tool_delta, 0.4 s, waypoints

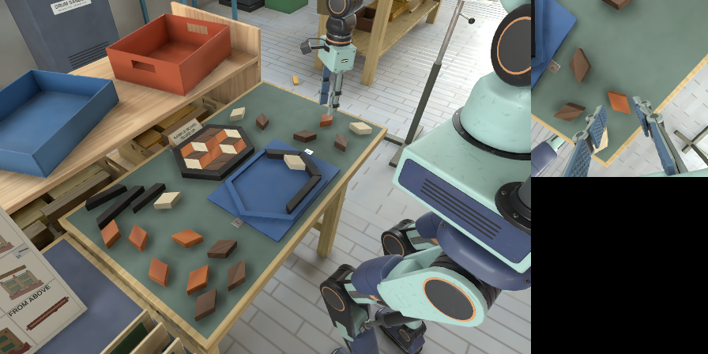R 182 563 861, -1 100 -1, -30 1 96, 49. Base. Camera 1343, 0 71 70, 100 0 0

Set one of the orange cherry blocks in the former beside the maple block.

R496499532500500500500
